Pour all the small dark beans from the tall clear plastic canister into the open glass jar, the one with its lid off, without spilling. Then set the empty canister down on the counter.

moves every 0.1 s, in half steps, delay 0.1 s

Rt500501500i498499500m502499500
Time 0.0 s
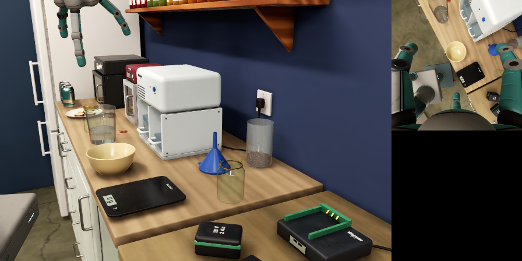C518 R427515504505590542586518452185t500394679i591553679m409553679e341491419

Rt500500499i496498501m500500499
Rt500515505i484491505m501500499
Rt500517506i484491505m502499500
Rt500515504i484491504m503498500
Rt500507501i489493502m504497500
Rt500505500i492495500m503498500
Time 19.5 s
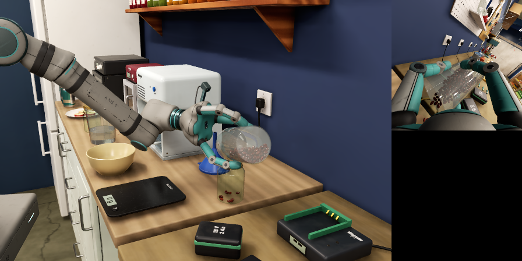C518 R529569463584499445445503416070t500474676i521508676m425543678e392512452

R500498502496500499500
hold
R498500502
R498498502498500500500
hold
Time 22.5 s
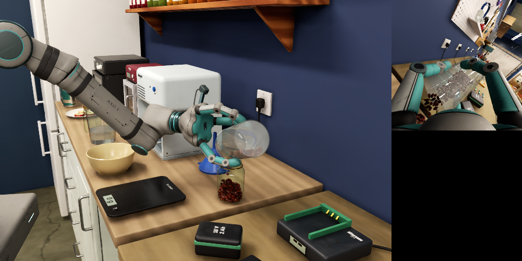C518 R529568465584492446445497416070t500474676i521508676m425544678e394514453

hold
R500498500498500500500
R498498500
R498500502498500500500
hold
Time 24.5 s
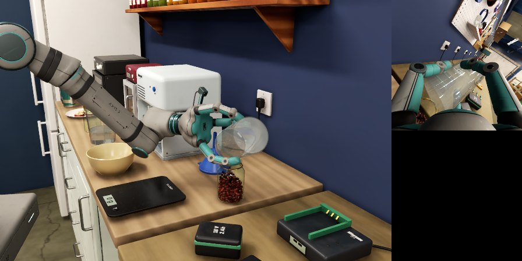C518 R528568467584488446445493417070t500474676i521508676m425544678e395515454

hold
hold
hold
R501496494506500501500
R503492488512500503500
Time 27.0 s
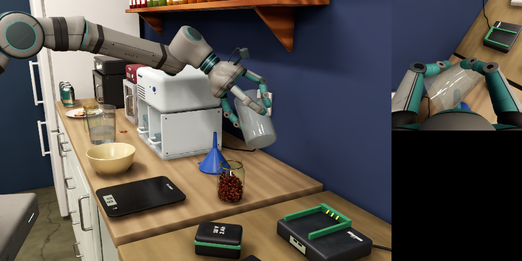C518 R547565499573567485434563460070t500474676i521508676m426544678e399510461

R520512558535500508500
R520516556535500508500
R522520556535500508500
R522526556535500508500
R520536556535500508500
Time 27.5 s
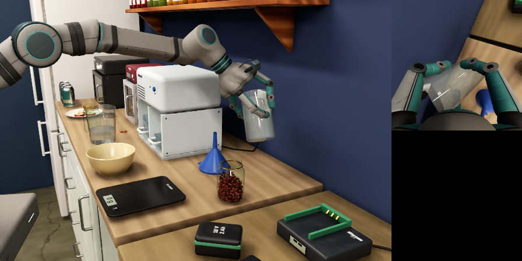C518 R553570516568573508429568483070t500474676i521508676m426544678e407517465

R519544553535500510500
R519560551535500510500
R518572547533500507500
R513582536527500506500
R507578522520500504500
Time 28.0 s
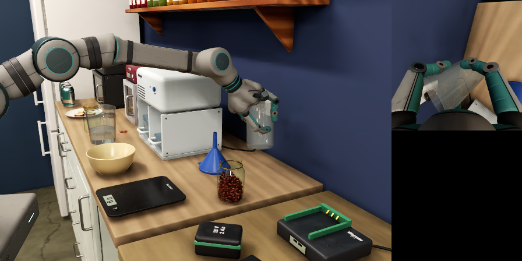C518 R558587530562572530423564504070t500474676i521508676m426544678e415526469

R504570511514500503500
R503556505510500502500
R502540502
R500526502502500500500
R498510500
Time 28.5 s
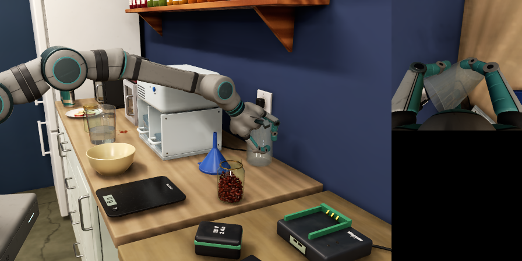C518 R559601532561571535422562509070t500474676i521508676m426544678e418530469

hold
hold
R500502500500498500500
hold
R500502500500500500500
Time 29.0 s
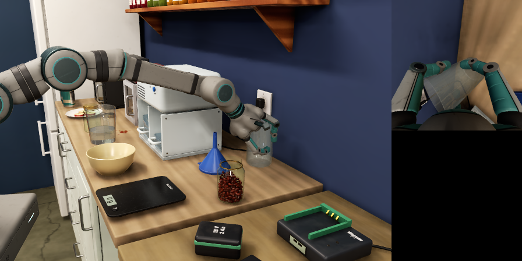C518 R559602532561571536422562509070t500474676i521508676m426543678e418530469

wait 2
Rt500494499i505503499m498501501
Rt500494498m499501501
Rt500494498m500500502
R500498500t500494498i505503499m502501502
Rt500491500i505503499m499502501
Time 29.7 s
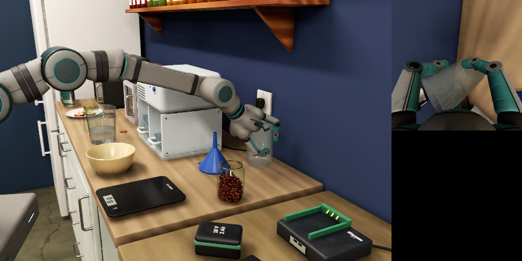C518 R559602532561571536422562509079t500467674i525510675m424544680e418530469

Rt500486502i506504500m495503499
R500500500t500482504i509507503m494503499
Rt500482504i510509504m495502500
Rt500488502i510509503m496502500
Rt500494501i509508502m496502500
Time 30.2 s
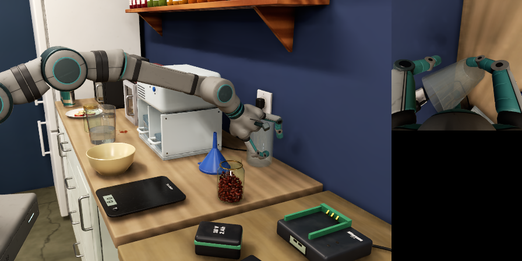C518 R559602532561571536422562509109t500444678i537519677m418548680e418530469

Ri509507501m496502499
Ri509506501
R498496500i508505500
R489486494m499501500
R476472487i503502500
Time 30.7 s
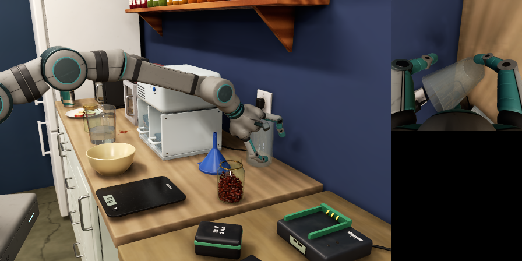C518 R558602532561571536422562509125t500440679i550529679m413550679e417528468

R464456478
R455444474
R451432471
R448428468e446452468
R451430471
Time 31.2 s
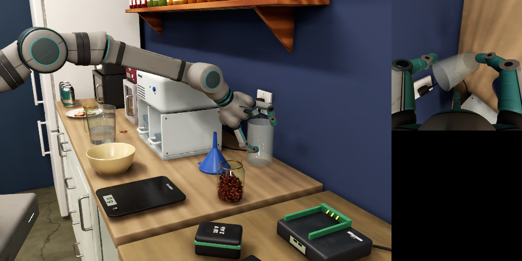C518 R547587525561570536423563509127t500440679i552530679m413551679e404514461

R459434474
R465450480
R477460485
R487480493
hold
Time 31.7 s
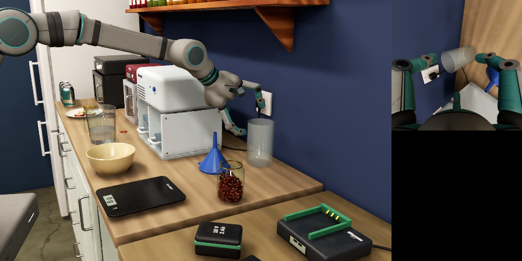C518 R538572520561570536423563509127t500440679i552530679m413551679e395507456

R500500500
hold
hold
hold
hold
